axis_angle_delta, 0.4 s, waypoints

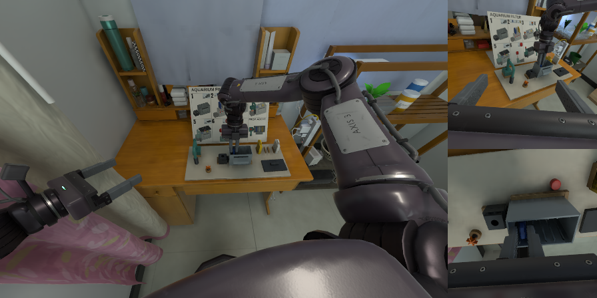R 554 -226 96, -21 6 -98, -29 -96 0, 15. L 422 152 290, 58 -76 -30, -76 -63 14, 110. Base. Camera 129 -25 619, 63 -22 -75, -33 -94 0

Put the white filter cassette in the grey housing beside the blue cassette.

right position: -0.1 -1.0 1.9; rotation: -0.38 -0.92 0.00 2.1; gripper: 2.4
left position: 0.0 0.0 0.0; rotation: 0.99 0.15 -0.05 0.1
base: 0.0 0.0 0.0
